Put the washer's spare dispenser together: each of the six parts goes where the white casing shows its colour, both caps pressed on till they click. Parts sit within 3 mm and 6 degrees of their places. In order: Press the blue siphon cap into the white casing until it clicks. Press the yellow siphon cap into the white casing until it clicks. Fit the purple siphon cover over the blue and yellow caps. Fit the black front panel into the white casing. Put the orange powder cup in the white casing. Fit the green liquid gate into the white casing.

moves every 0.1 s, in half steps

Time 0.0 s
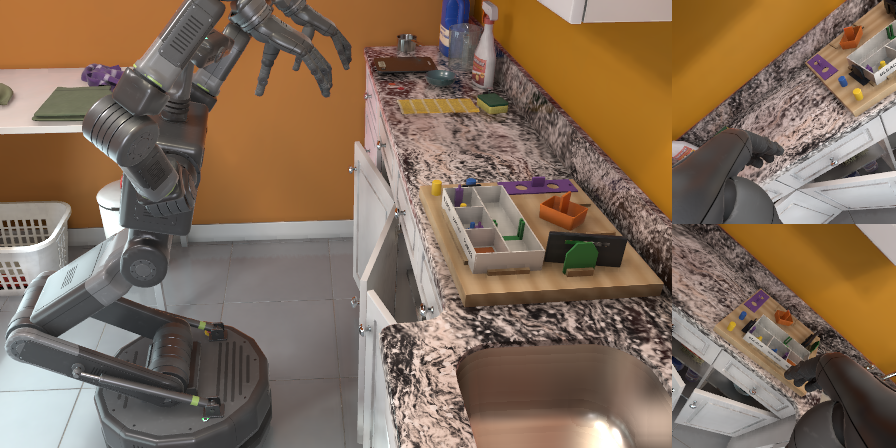C531 R480595536500600500599500511096t515488623i521606624m504606625r487607622l472604602e409603507 L491612624500600500401500488096t515512623i521394624m504394625r487393622l472396602e444598690

R497498503 L497498501
hold
R499500502 L497500501
Re496496492 Le499494504
Re493492489 L499500504e500488506
Re489486488 Le497484508
Re490486486 Le499484508
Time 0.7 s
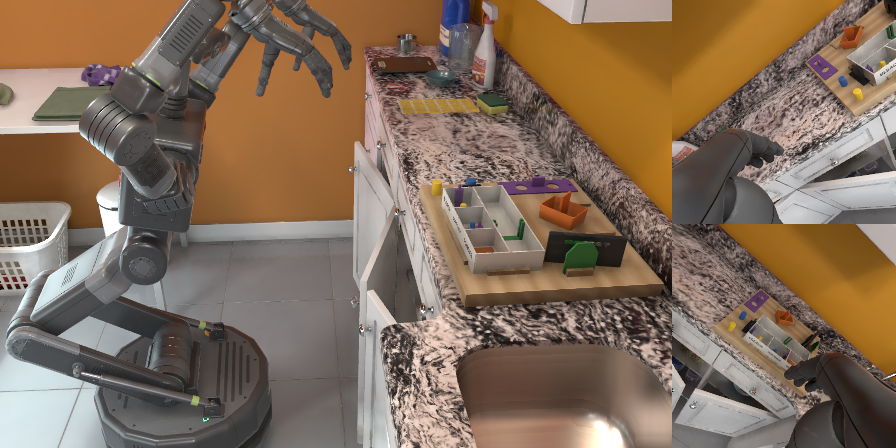C531 R480596536500600500599500511096t515488623i521606624m504606625r487607622l472604602e408601505 L491612625500600500401500489096t515512623i521394624m504394625r487393622l472396602e443596691

Re491484484 Le497480508
Re490482481 L499500502e497478509
Re488480481 Le497474509
Re486478480 Le497472509
Re486476480 Le497470509
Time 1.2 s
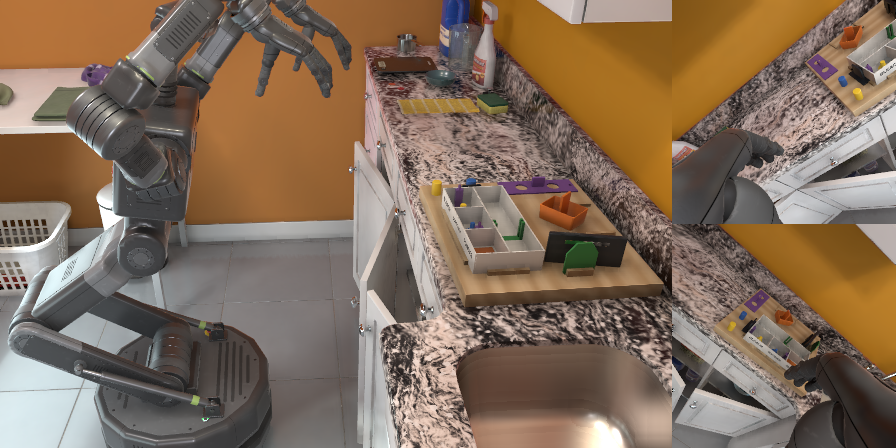C531 R480596536500600500599500511096t515488623i521606624m504606625r487607622l472604602e405596501 L491612624500600500401500488096t515512623i521394624m504394625r487393622l472396602e442590693

Re484474479 Le497468509
Re487474478 Le497466509
R499500502e487472478 Le497466509
Re487472478 Le497466508
Re488472481 Le497464508
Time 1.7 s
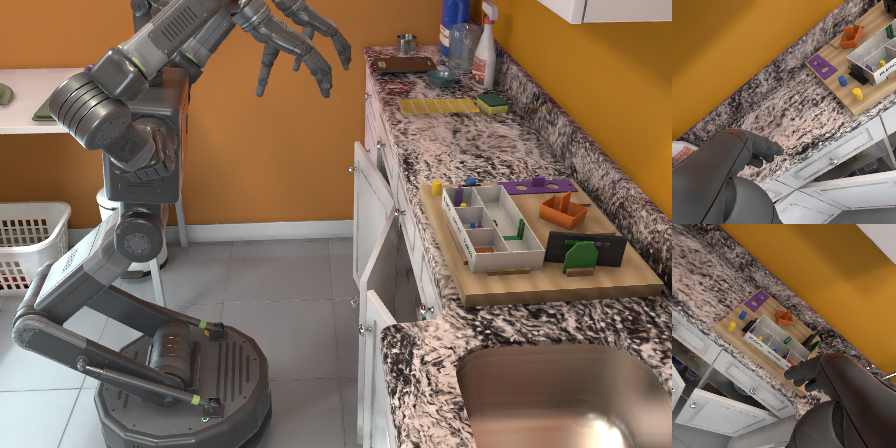C531 R480596536500600500599500511096t515488623i521606624m504606625r487607622l472604602e402590496 L491612624500600500401500488096t515512623i521394624m504394625r487393622l472396602e442582695

Re490474481 Le495464507
Re492474482 Le498466506
Re492474482 Le499466504
R499498504e492474482 Le501466504
Re491474484 Le501466504
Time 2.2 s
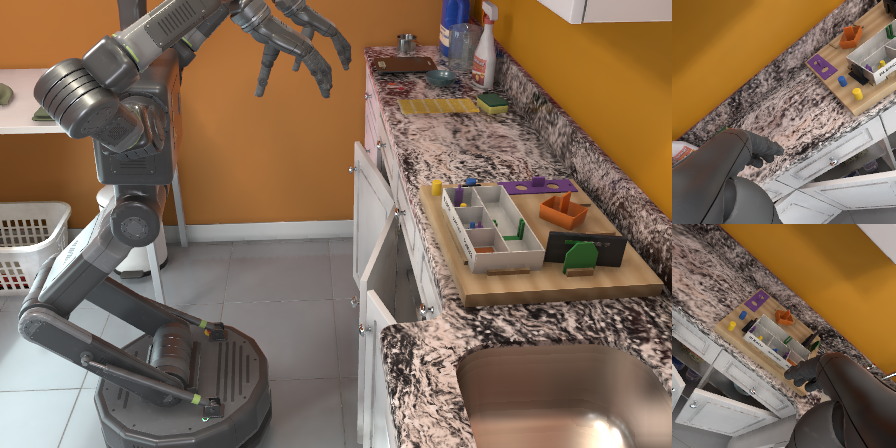C531 R480596536500600500599500511096t515488623i521606624m504606625r487607622l472604602e399583492 L491613624500600500401500488096t515512623i521394624m504394625r487393622l472396602e441573697

Re493474485 Le501466503
R499498502e495476485 Le501466503
Re497478484 L499498502e502466501
R499498502e497478484 Le502466501
Re496478486 Le504466501
